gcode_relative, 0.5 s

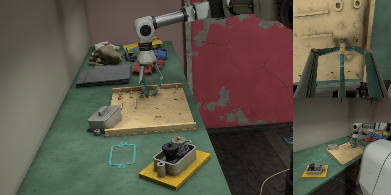R 580 -404 23, 0 0 -100, -50 -87 0, 22, tips 0 -17 200, 15 9 200, -15 9 200. Base. Camera 443 1108 608, 9 -93 -37, -99 -7 -8

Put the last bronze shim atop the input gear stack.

G91 G1 X0.2 Y-0.1 Z-1.7 A0.0 B0.0 C0.0 S17.3
M100 (thumb) 0.0 4.7 -0.1
M100 (index) -5.0 -2.4 -0.6
M100 (middle) 4.2 -2.0 -0.3
